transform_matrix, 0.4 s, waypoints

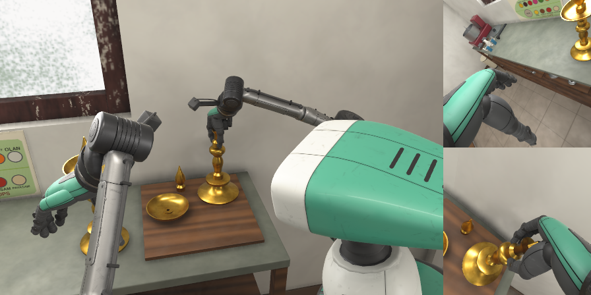R 528 -464 987, -1 0 -100, 63 -78 -1, 25, tips 14 27 124, 24 66 125, 7 67 125, -9 41 58, -21 40 52. L 520 134 1137, 0 0 -100, -100 0 0, 96, tips 15 12 123, 21 -106 124, 4 -106 125, -13 -107 122, -28 -104 102. Base. Camera 144 514 1568, 31 -81 -50, -94 -35 -1
right matrix: 0.780 0.625 -0.009 0.528 0.625 -0.780 0.000 -0.464 -0.007 -0.006 -1.000 0.987; gripper: 0.025; thumb: 0.014 0.027 0.124; index: 0.024 0.066 0.125; middle: 0.007 0.067 0.125; ring: -0.009 0.041 0.058; little: -0.021 0.040 0.052
left matrix: 0.000 -1.000 -0.001 0.520 -1.000 0.000 0.004 0.134 -0.004 0.001 -1.000 1.137; gripper: 0.096; thumb: 0.015 0.012 0.123; index: 0.021 -0.106 0.124; middle: 0.004 -0.106 0.125; ring: -0.013 -0.107 0.122; little: -0.028 -0.104 0.102
base: 0.000 0.000 0.000

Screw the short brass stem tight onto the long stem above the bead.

right matrix: 0.571 0.821 -0.020 0.528 0.821 -0.571 -0.003 -0.465 -0.014 -0.015 -1.000 0.988; gripper: 0.031; thumb: 0.014 0.024 0.124; index: 0.024 0.069 0.125; middle: 0.007 0.071 0.125; ring: -0.009 0.040 0.059; little: -0.021 0.040 0.053
left matrix: 0.000 -1.000 0.000 0.520 -1.000 0.000 0.000 0.133 0.000 0.000 -1.000 1.138
